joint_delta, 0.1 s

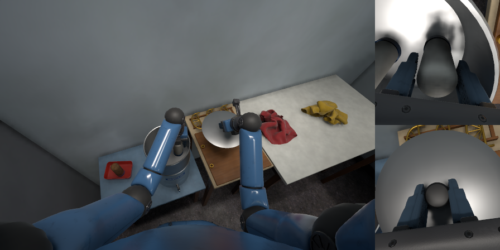R joints 4 5 112 11 -83 163, 570 -207 385, 55 15 -82, 27 -96 0, 33. L joints -24 19 86 0 -105 -153, 510 25 313, 0 0 -100, 5 -100 0, 55. Torso joints 735. Base. Camera 103 -4 1070, 57 -3 -82, -5 -100 0

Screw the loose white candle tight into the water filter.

R500500501500500500489 L501500500501500762501 B500500500
